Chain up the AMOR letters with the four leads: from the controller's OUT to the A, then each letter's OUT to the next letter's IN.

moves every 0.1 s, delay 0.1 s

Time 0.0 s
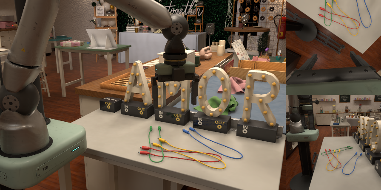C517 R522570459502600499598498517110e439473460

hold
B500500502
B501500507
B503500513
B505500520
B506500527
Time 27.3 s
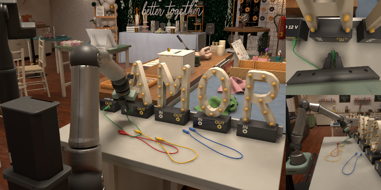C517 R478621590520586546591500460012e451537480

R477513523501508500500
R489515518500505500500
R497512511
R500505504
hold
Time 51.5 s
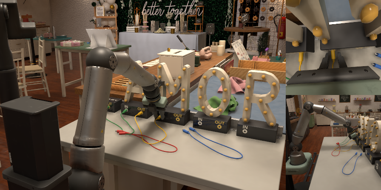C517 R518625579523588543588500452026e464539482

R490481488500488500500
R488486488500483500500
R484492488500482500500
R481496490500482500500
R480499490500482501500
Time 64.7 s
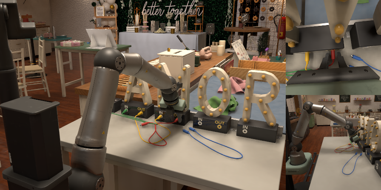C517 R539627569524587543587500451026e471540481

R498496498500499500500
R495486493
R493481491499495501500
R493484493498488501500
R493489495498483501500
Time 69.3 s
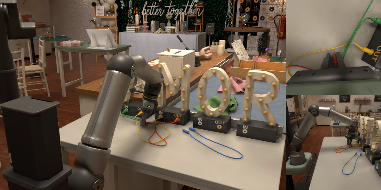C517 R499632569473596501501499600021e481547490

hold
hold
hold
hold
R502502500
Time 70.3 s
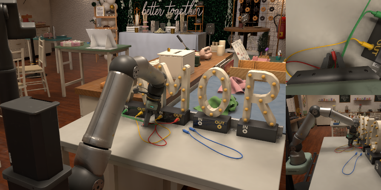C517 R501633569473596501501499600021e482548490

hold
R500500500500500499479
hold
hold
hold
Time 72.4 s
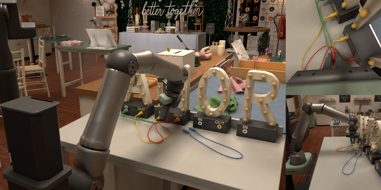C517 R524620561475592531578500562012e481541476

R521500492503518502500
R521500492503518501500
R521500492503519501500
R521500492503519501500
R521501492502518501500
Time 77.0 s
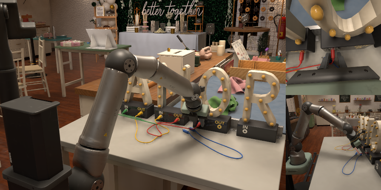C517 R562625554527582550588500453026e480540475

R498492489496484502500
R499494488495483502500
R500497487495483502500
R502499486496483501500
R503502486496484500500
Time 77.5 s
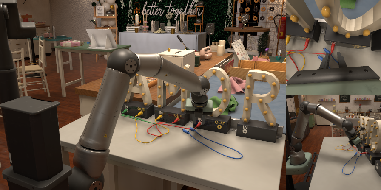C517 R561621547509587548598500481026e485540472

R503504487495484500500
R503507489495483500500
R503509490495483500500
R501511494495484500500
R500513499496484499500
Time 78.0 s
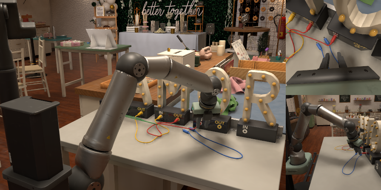C517 R563625540495591541599500513026e492544474

R500515501496484499500
R499515501496486499500
R499514503497490499500
R499513503
R499509502500499500500
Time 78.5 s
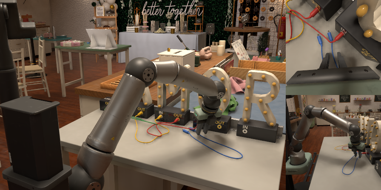C517 R562633541487594532593500537026e497548478

hold
hold
R500502500500500500474
hold
hold
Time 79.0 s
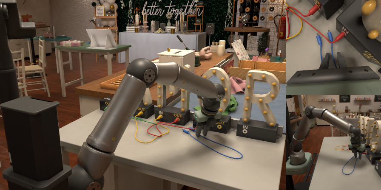C517 R562634541487594532593500537003e497548478

hold
R502501496
R506500487
R511500477
R514500471
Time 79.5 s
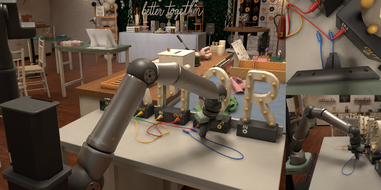C517 R565634536487594533593500537003e498548475

R513500472
R512501475
R507500484
R504500492
hold
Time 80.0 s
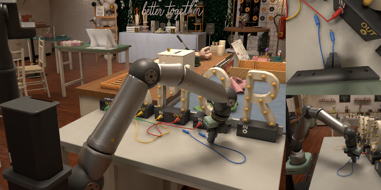C517 R570634525487594533593500537003e500547471

hold
hold
R500500501500500500531
hold
hold
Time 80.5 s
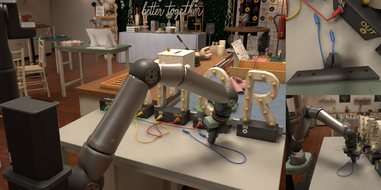C517 R569634525487594532593500537033e500548472

hold
R499500502
R496499510503502501500
R493498519506504503500
R491498525508506503500
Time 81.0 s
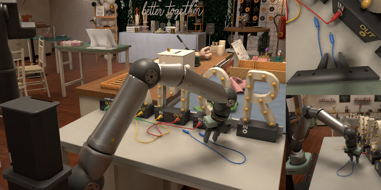C517 R568633530486592537594500534034e499548472

R490500527509506503500
R491501522508505502500
R495501515505504502500
R497501509
R499502503501500500500
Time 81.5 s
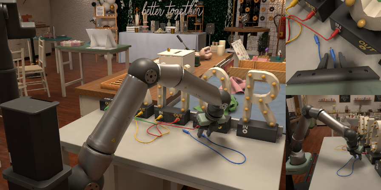C517 R564633540486587548597501526034e499547472

hold
hold
R499501501500500501466
hold
hold
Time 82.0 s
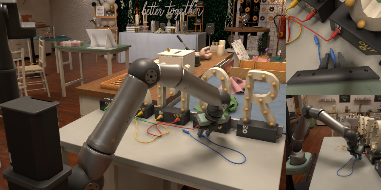C517 R564633540487586549597500526012e499547472

R500501500
R500500500
R500493500500502500500
R501486500500506500500
R502483499500511500500
R504485498500514500500
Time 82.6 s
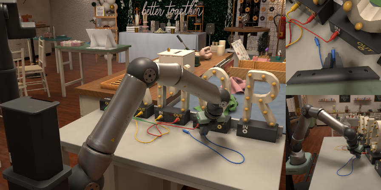C517 R565629540489586549598501520012e496545471

R507486497500516499500
R509488497500516500500
R511492497500516500500
R514496496500517500500
R515500496500517500500
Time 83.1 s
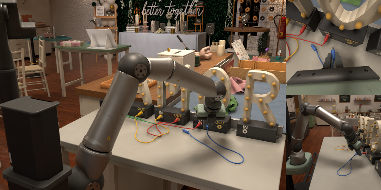C517 R569623538505586550599501489012e490542470

R515503496500516500500
R515505497499516500500
R514506499499516500500
R511508503500514499500
R508509505500511499500
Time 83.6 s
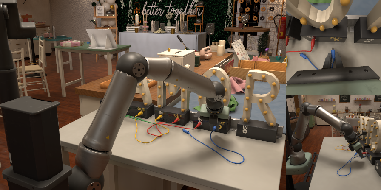C517 R577626537520587546591501459012e490543473

R505506503500507500500
hold
hold
hold
R503501505
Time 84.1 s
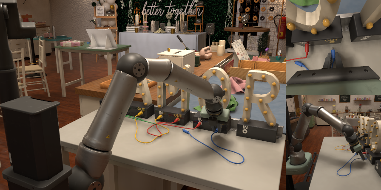C517 R579628538524586544587500451012e490543475

R505501510
R505501511e503505510
R504499508
R504500508
R504499507
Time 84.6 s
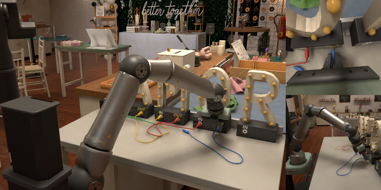C517 R581628543524587544588501452012e492546479

R505500508
R506500508
R506500509
R505500507
hold
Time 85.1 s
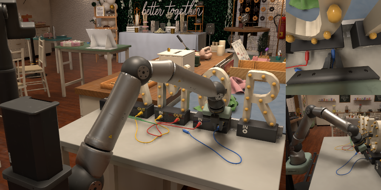C517 R582628545522587543588501452012e493547480

hold
R502501503
R500502499
hold
hold
hold
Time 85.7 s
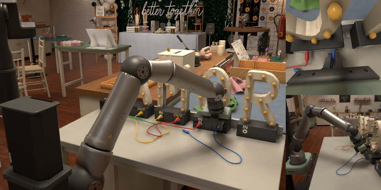C517 R582628545524586545588500452012e493546479

R499501499499500500514
hold
R500501499
hold
R498495498
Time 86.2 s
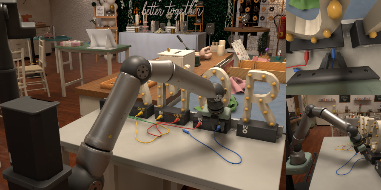C517 R582628544524587544588500452026e492546479

R495486494
R493481491501496500500
R490481491501489500500
R486486494500484500500
R482492498500483500500
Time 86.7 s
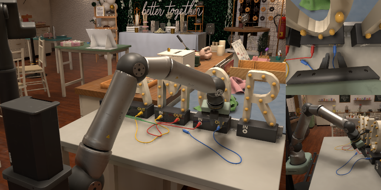C517 R577620540518586548594500465026e489543474

R480499501500483500500
R478502503500482500500
R477503505501482501500
R478501505501483501500
R479502504500483500500
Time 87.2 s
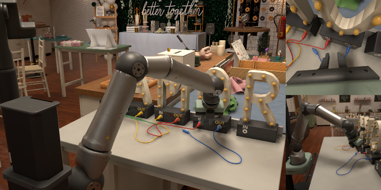C517 R565620542501586551600500498026e489542470

R478504504500483500500
R478507503500483500500
R479508503501482500500
R481509504501483500500
R482510504500484501500
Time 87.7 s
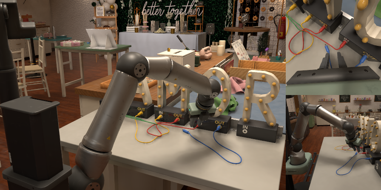C517 R554624544484585550595500531026e491542470

R486507503500488501500
R494503501500494500500
hold
hold
hold
R497511504500501500497
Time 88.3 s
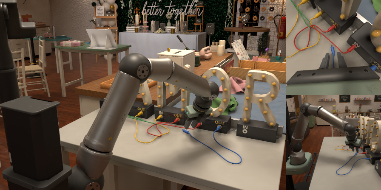C517 R550625545478585547591500542026e492543471

R494521509
R493519510500500500500
R495512508
R497506504
hold
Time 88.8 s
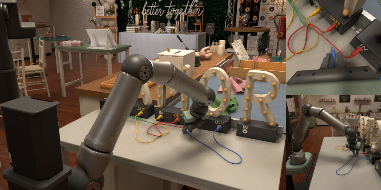C517 R547633549478585547591500541022e493545474

hold
R500500500500500500477
hold
hold
hold
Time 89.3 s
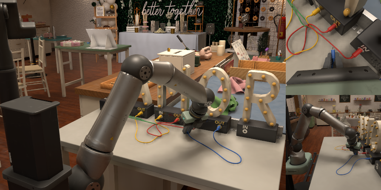C517 R547633549478585547591500541012e493545474

R499495498500501500500
R498485494500503500500
R503475489500508500500
R512470484500514500500
R524475482500517500500
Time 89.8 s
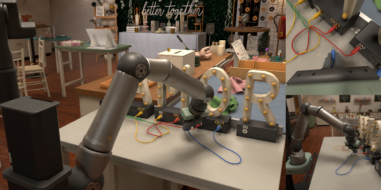C517 R548626546483585549595500533012e487541469

R536486482500517500500
R544496483500517500500
R546499482500518500500
R545500483500519500500
R545500482500519500500
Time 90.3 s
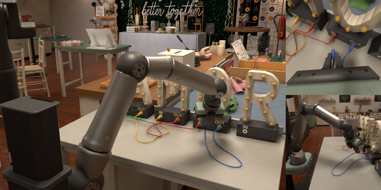C517 R569620535500585552600500499012e492542468

R546502482500518500500
R545503483500518500500e515511508
R544506484500518500500
R542510485500518499500
R535514490500515499500
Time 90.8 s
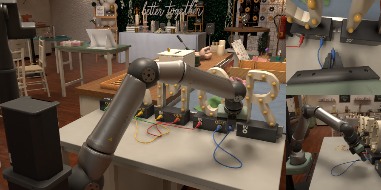C517 R594622526517586549594501465012e501549472

R523515500500511500500
R512513504499506500500
R504506503
hold
hold
